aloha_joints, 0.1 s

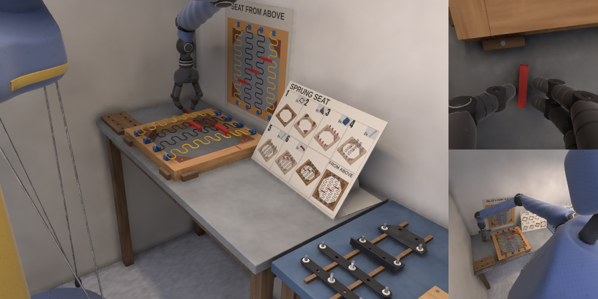R joints 78 17 -107 75 -66 -6 0, 829 -41 41, 0 1 -100, -85 53 0, 22, tips 0 -23 177, 15 21 178, -15 22 178. Torso joints 886. Base. Camera -541 -1128 696, 75 49 -45, 55 -84 0
[1.369, 0.302, -1.874, 1.305, -1.161, -0.096, 0.002, 0.14, 0.000, -0.023, 0.177, 0.015, 0.021, 0.178, -0.015, 0.022, 0.178, 0.886, 0.000, 0.000, 0.000]

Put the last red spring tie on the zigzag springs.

[1.357, 0.299, -1.878, 1.290, -1.148, -0.101, -0.009, 0.14, 0.000, -0.023, 0.176, 0.015, 0.021, 0.178, -0.015, 0.022, 0.178, 0.886, 0.000, 0.000, 0.000]
